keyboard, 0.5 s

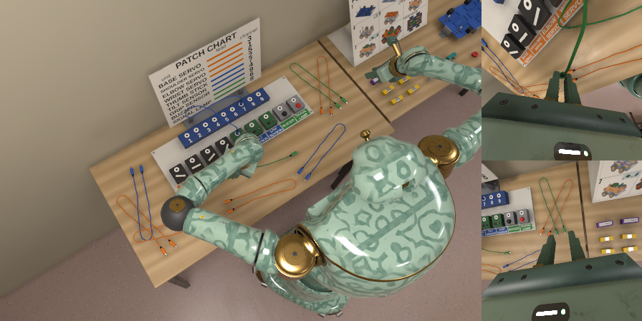R 477 1164 774, -31 87 39, 79 1 61, 26. L -18 1268 432, -27 96 -5, 91 23 -36, 11. Base. Camera 1412, 1 93 36, 100 -1 0

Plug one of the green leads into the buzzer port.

L> d68 r27 w112 i17 q6 l7 x11
